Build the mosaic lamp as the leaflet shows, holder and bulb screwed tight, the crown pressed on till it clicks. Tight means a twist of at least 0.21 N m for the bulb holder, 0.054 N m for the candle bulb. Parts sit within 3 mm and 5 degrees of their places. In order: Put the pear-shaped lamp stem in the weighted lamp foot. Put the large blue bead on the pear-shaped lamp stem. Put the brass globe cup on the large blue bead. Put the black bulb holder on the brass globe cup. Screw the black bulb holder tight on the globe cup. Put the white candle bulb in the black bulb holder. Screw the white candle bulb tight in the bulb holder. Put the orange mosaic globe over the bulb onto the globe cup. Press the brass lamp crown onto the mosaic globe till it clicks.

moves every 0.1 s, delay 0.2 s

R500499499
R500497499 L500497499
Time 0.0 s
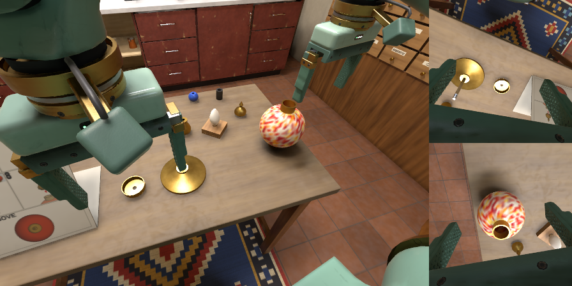C547 R557556340500600500410500456110e615530306 L476552283500600500410500456110e412490251

R500492499e501492498 L501491498e504486493
R501484499e501483496 L501484498501500500500e507476489
R501478498501500500500e501477496 L501479498e507473489
R500474498e500475496 L500475498e507473489
R500475499e499475497 L499475500e506474490
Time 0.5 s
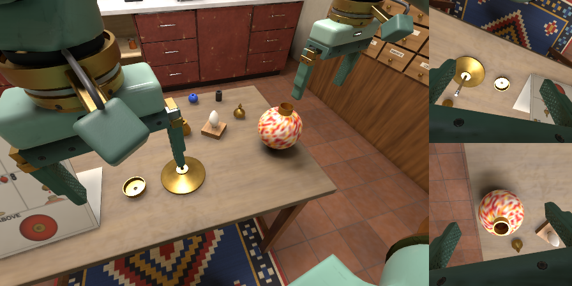C547 R557555342500600500410500456110e614530308 L475551285499600501410500456110e413488250

R500476500e500476496 L500476500e506476492
R500478499e500477496 L501479499e505477493
R500479499e500477496 L500480499e505478494
R500479500e500476496 L500478500e504478494
R500479500e500477497 L500479500e504479495
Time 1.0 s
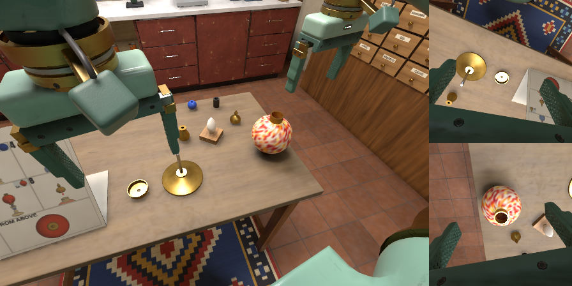C547 R554554346500600501410500456110e611528311 L473550289500600501410500456110e413486250

R500479500e500477497 L500480500e504479495
R500480500e500477497 L500480500e504479495
R500480500e500477497 L500480500e504480496
R500481500e499478497 L499481500e503481496
R499484500e500480498 L499484501e502482497
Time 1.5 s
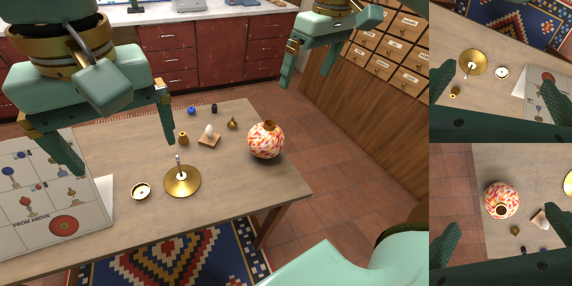C547 R552554351500600501410500456110e609527313 L471550294500600501410500456110e414486251

R499491500499500500500e500484498 L500490501e502486499
L500497500
hold
hold
hold
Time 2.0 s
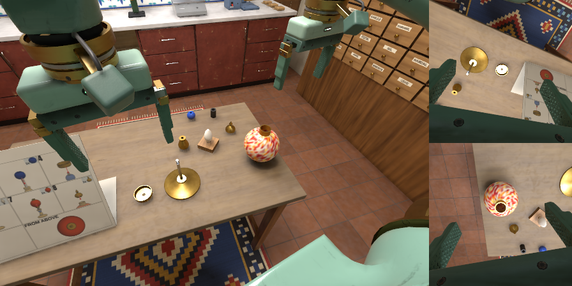C547 R551557354500600499410500456110e607525315 L470553297499600501410500456110e414486253

hold
L500499499 B501499501
B503496504
B507492510
B511487516
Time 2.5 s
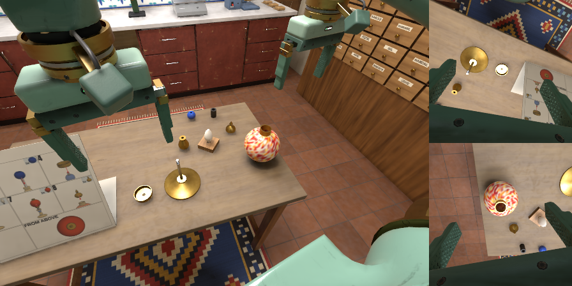C547 R551556353500600500410500456110e608525315 L470552296500600501410500456110e414486253

B515482521
B519479525
B523475529
B525473533
B526471536
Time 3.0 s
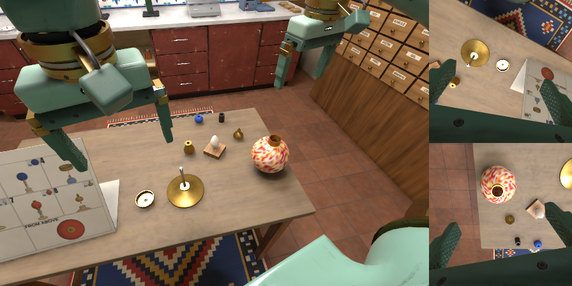C547 R551556353500600500410500456110e608525312 L470552296500600501410500456110e413486252

B528469537
B528469537
B527470536
B526471534
B525473532
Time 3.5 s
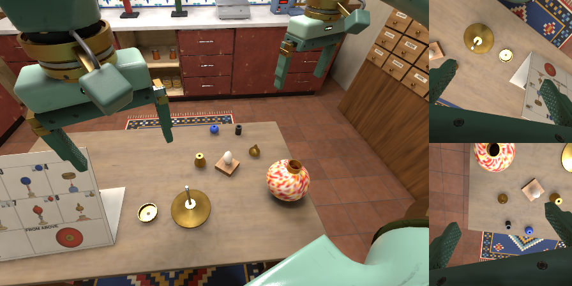C547 R551557353500600500410500456110e608525311 L470552296500600501410500456110e413486251

B522476530
B519479525
B515483520
B511487515
B507492510
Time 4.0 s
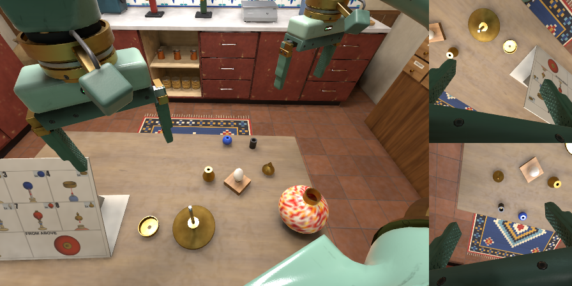C547 R551557353500600499410500456110e608525312 L470552296500600501410500456110e413486252

R500499499
hold
hold
hold
hold
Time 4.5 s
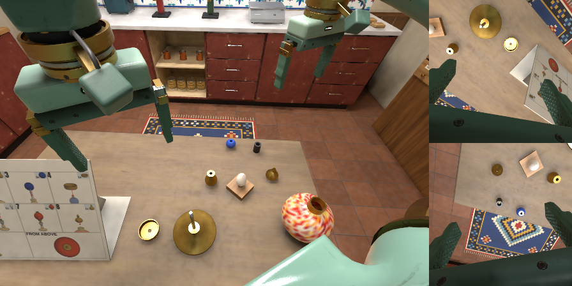C547 R551556354500600500410500456110e608525315 L470552296500600501410500456110e414486253

hold
hold
R484506496500500500460 L482500507
R468515494500500500460 L463500516
R462525494500500500464 L452502521
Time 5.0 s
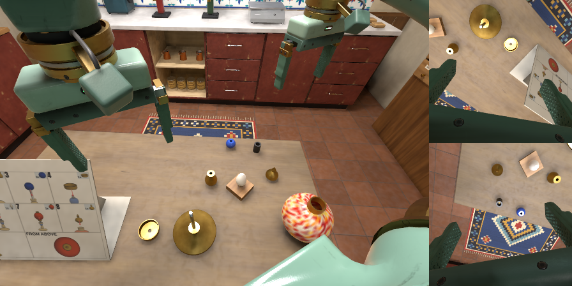C547 R550557353500600500410500456107e607525315 L469552297499600501410500456110e413486253

R464532494 L449503522
R469538494 L451502522500500500500
R472540494 L452502521
R473541494 L451503521
R474543494 L450503522
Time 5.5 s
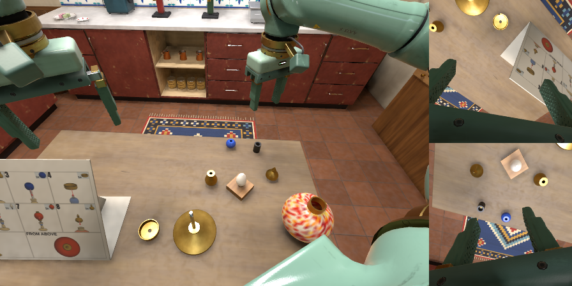C547 R532573350501600499410500456056e599529322 L443553308500600500410501456110e402494250

R475543495 L453503521
R476543496 L460503518
R477543496 L476502510
R477544495
R477544495
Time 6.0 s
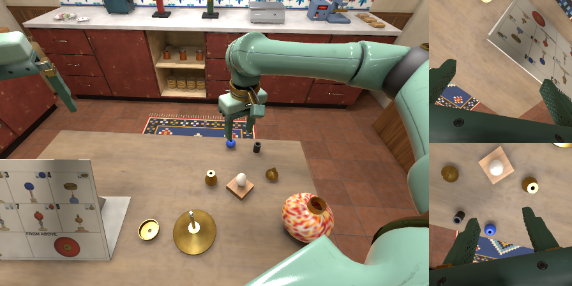C547 R518597348501600499410500456056e589539328 L419555319500600500410500456110e396502250

R477544495
R477544496 L501499500500500500500
R477544496 L500499500
R479541496
R482536496
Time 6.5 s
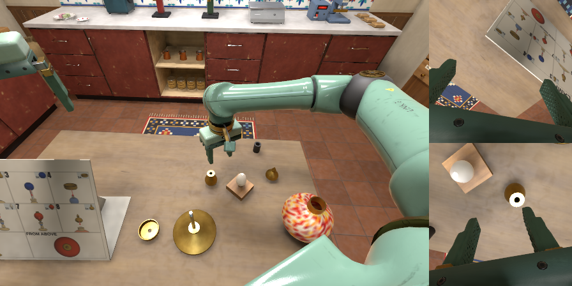C547 R505622345500600499410500456056e576552331 L418555319500600500410500456110e395502251

R490520498
R497506500
hold
hold
hold
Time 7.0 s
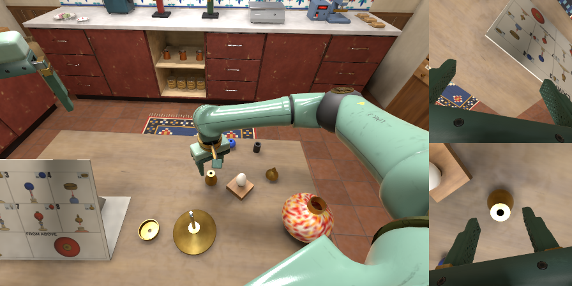C547 R498634344500600499410500456056e568560331 L418555319500600500410500456110e395502251

hold
R500507499501500500500
R500515499
R501519499
R501517499
R500510500
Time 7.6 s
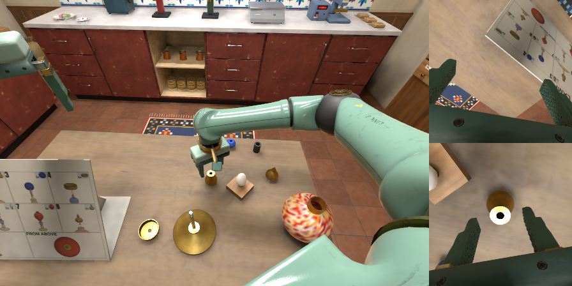C547 R498637344500600500410500456056e567562330 L418555319500600500410500456110e395502251

R500503500
hold
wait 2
R500499499500500500466
hold
hold
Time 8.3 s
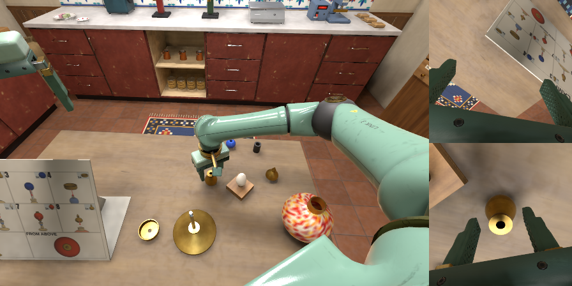C547 R498642344500600500410500456056e566565329 L418555319500600500410500456110e395502251

hold
hold
R500500500500500500493
R500500500500500500504
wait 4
R500486498500497500500
R499471495500492500500
R497461489500486500500
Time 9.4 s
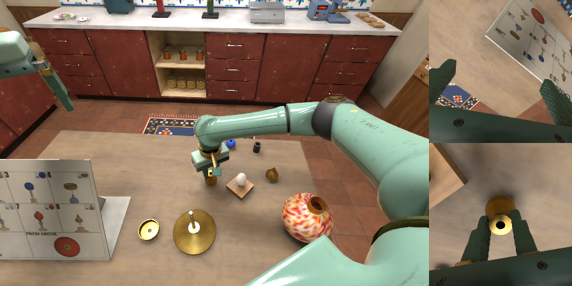C547 R498642344500600500410500456027e566565329 L418555319500600500410500456110e395502251

R496457482500481500500
R494456477500478500500
R493459473500478500500
R492463468499478499500
R491466464499478499500
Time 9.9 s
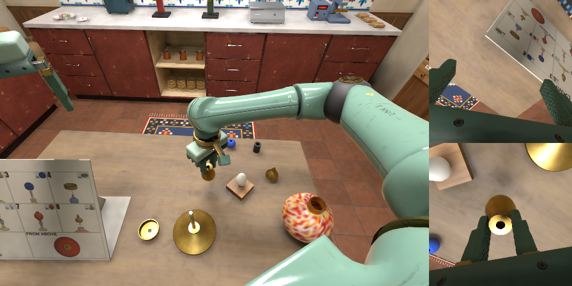C547 R496620335499600501429500430027e569555332 L418555319500600500410500456110e395502251

R490470461500478500500
R490475459500478500500
R490483461499480499500
R492490467499485499500
R495495480499491500500
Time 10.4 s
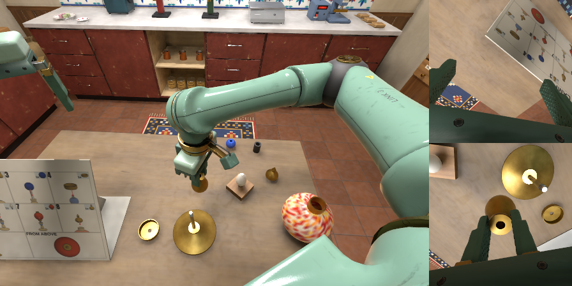C547 R491604316499600501462501408027e563546334 L418555319500600500410500456110e395502251

hold
hold
hold
R495501486
R490503475e480504499
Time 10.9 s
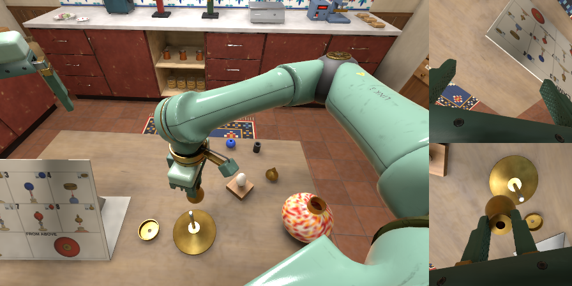C547 R490603309500600500472500404027e558545335 L418555319500600500410500456110e395502251

R492505478
R495507487
R499508495
R500507499
R500507500
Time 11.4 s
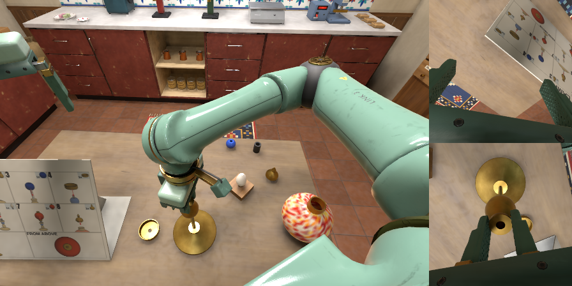C547 R486606300500600500472500404027e551547334 L418556319500600500410500456110e395502251

R500509499
R500516499
R500523499
R500530499
R500535500
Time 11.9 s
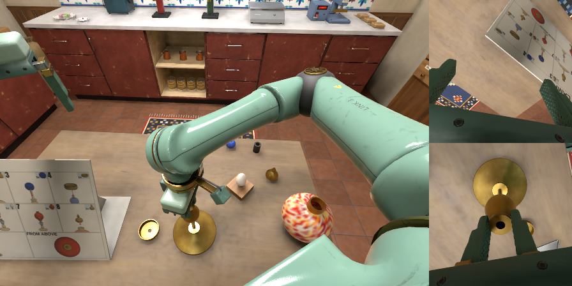C547 R486613300500600500472500404027e551551334 L418556319500600500410500456110e395502251

R501536500e504529492
R500533499e504527492
R500525499
R500516500
R500508500
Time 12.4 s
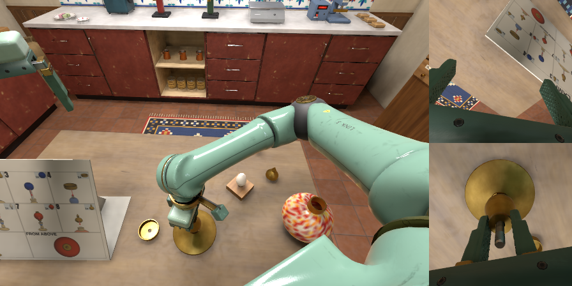C547 R486631300500600499472500404026e552565330 L418555319500600500410500456110e395502250

hold
hold
hold
R501503500500500500540 L500500500
R501503500500500500540
R500501499500500500526
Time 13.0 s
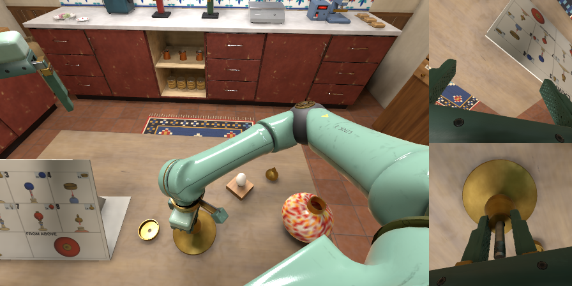C547 R486634300500600500472500404026e552568329 L418555319500600500410500456110e395502251

hold
R500496500
R500481500
R501465501
R502455504501496500500
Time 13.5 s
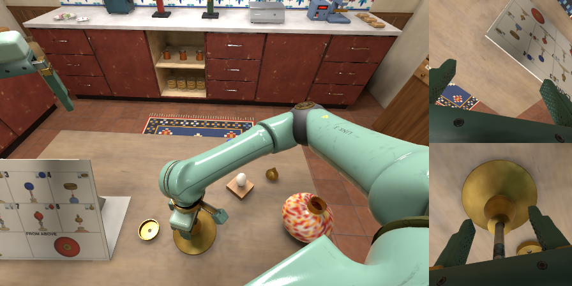C547 R486634300500600500473500404070e553568329 L418555319500600500410500456110e395502251

R503454509502490500500
R508462522503481500500
R514472536504474500500e527486503
R518484545504470499500e532497499
R519493548505470499500
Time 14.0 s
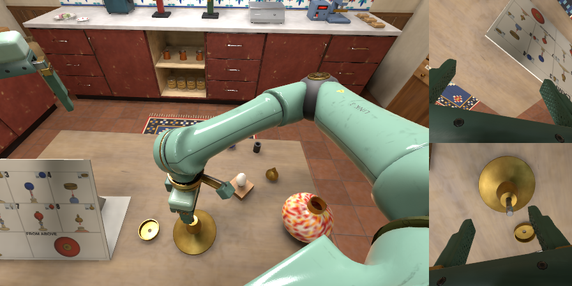C547 R488613305499600503488502401070e555553334 L418555319500600500410500456110e396502251

R518501548505470498500
R518506548506470498500
R518510548506470498500
R518512548506470497500
R518515546506471497500
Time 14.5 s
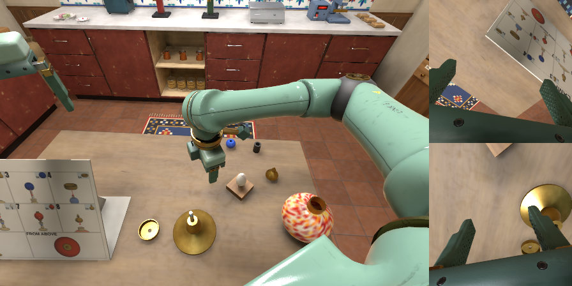C547 R497610331497599510543510410070e572555332 L418556319500600500410500456110e395502251

R517517545506471497500
R517519545507471496500
R517520545507471496500
R517522544507470495500
R516524542507471495500
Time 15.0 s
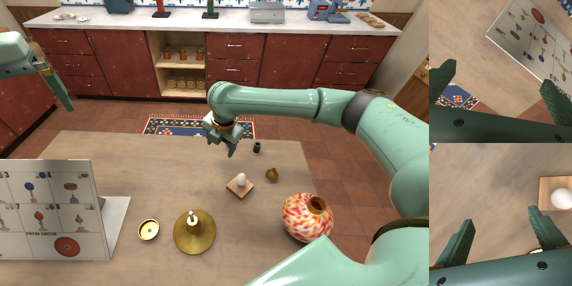C547 R507619356496598518584513448070e580560328 L418555319500600500410500456110e395502251

R515526542507471495500
R515527541507471494500
R513526538507473494500
R511523531507477495500
R506514518505486497500
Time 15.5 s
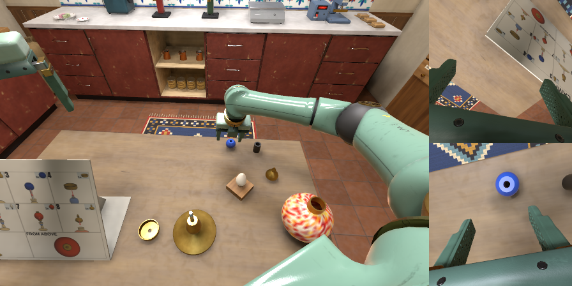C547 R516632380494597525600506502070e579566326 L418555319500600500410500456110e395502251

hold
R500500500
hold
R499502500
R498512499
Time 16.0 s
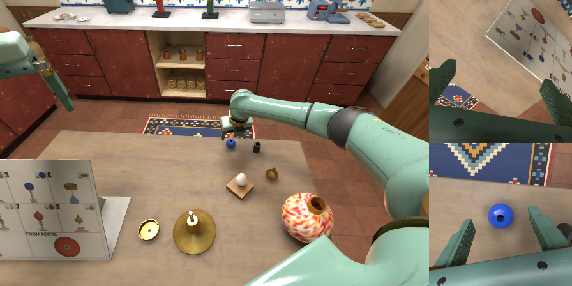C547 R519639389493595530597500524070e576569326 L418555319500600500410500456110e395502251

R497523499
R498528500
R499526500
R500515499
R500504499
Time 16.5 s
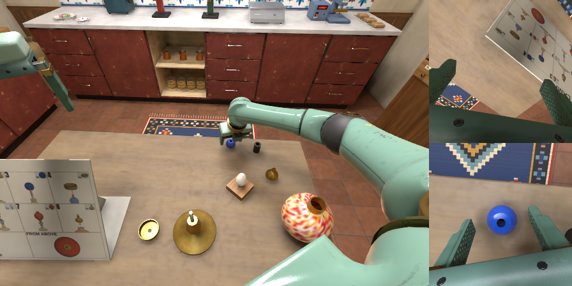C547 R518647389493595530597500524070e573572325 L418556319500600500410500456110e395502251

hold
hold
R500500500500500500466
hold
R500499499
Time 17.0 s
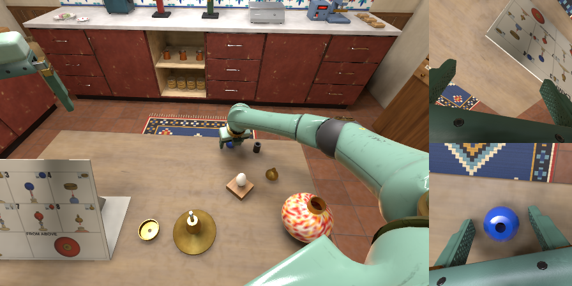C547 R518652389493595530597500524070e571574324 L418556319500600500410500456110e395502251

hold
hold
R500499500500500500493
R500499500500500500504
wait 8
R498484494501494500500
R496469487501488500500
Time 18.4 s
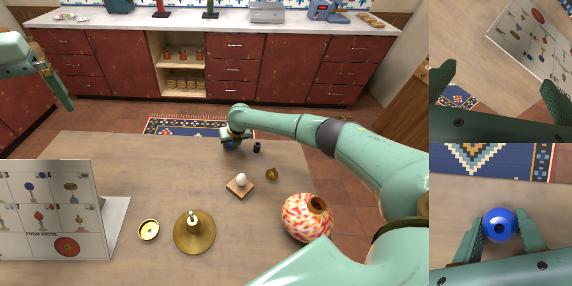C547 R518652388493595530597500524041e571574324 L418556319500600500410500456110e395502251

R492463476500481500500
R488463466499476500500
R486465459499473500500
R486471459499474500500
R491483472499484500500
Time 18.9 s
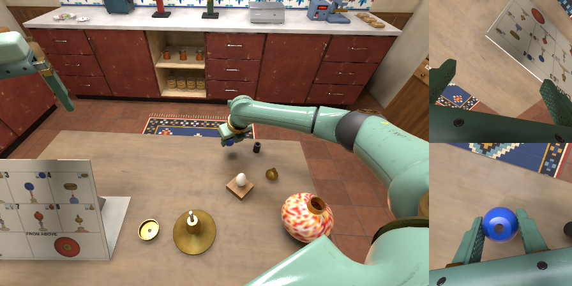C547 R515637379485595528587500549041e582568324 L418556319500600500410500456110e395502251

R497494490499494500500
hold
hold
R493489479500489500500
R486480459500478500500
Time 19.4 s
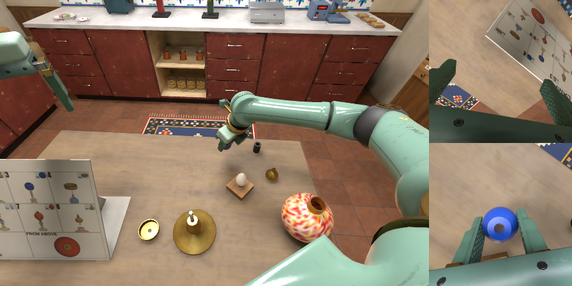C547 R511629368479595523573500569041e587565323 L418556319500600500410500456110e395502251

R484478451500473500500
R484480450499473500500
R483483449499473500500
R484485447500472500500
R484486446500472500500
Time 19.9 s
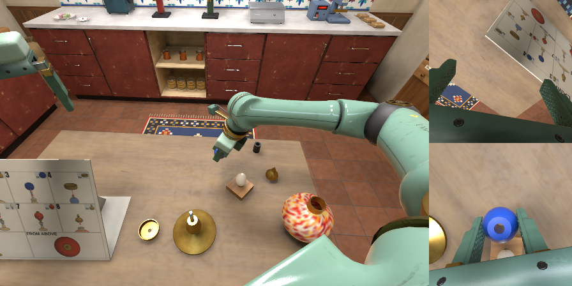C547 R504621349472595514544500590041e590563323 L418555319500600500410500456110e395502251

R484488447499473500500
R484491447499473499500
R484493448499473499500
R486495452499476500500
R489496461500481500500
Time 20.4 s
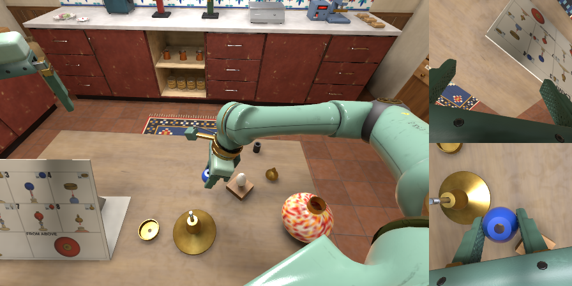C547 R496614320469595499494499600041e586563325 L418556319500600500410500456110e395502251

R494498476500489500500
hold
hold
hold
hold
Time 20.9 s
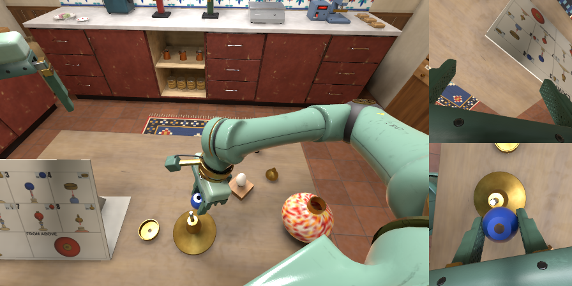C547 R491613304471595490466500594041e578565327 L418556319500600500410500456110e395502251

R491501493
R484503488
R486505490500500500500
R492506493
R498506497
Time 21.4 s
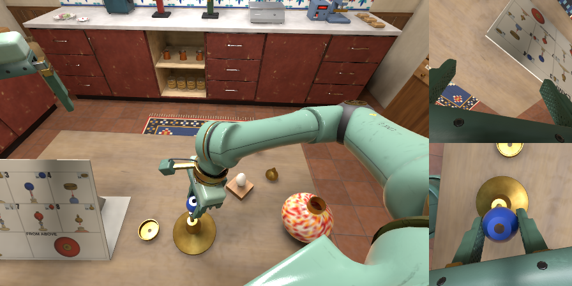C547 R487614301471595490466500594041e572567328 L418556319500600500410500456110e395502251

R500507499
R500508500
R500509500
R501515499
R501520499
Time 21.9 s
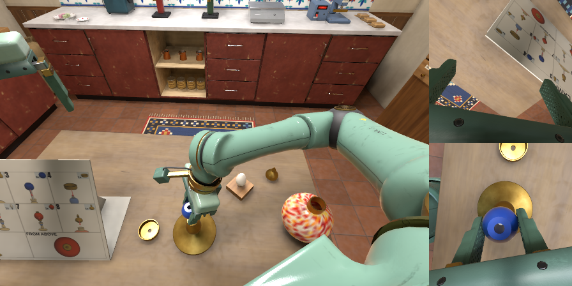C547 R485618300471595490466500594041e571570326 L418556319500600500410500456110e395502251

R500521499
R500518500
R500513500
R501508500
R501503499
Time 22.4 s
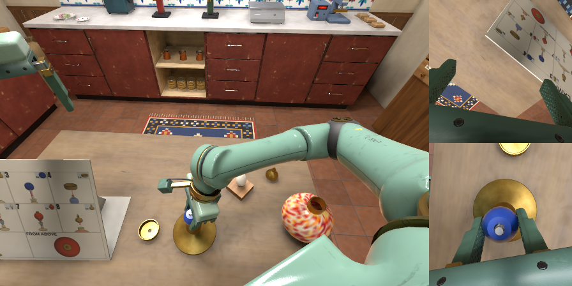C547 R485628300471595490466500594041e572575324 L418556319500600500410500456110e395502251

hold
hold
R501504499500500500540
R501504499500500500540
R500503500500500499540
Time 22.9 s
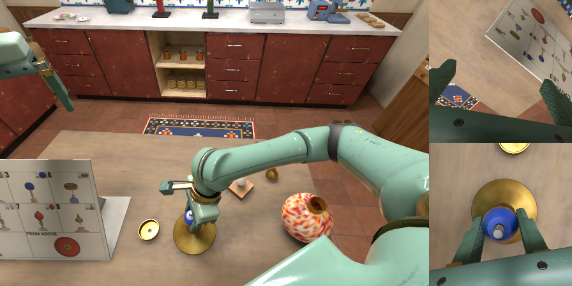C547 R485629300470595490466500594041e573576323 L418556319500600500410500456110e395502251

R500499500500500500511
hold
hold
R500491500
R500475500
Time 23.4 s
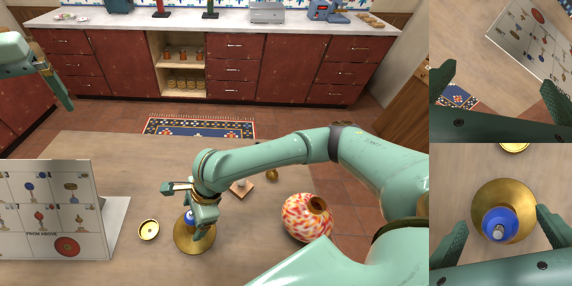C547 R486630300470595490466500594088e573576323 L418555319500600500410500456110e395502251

R494468500499504498500
R483473499498513494500
R472489499497521491500
R466510500496526490500
R465525500497529490500
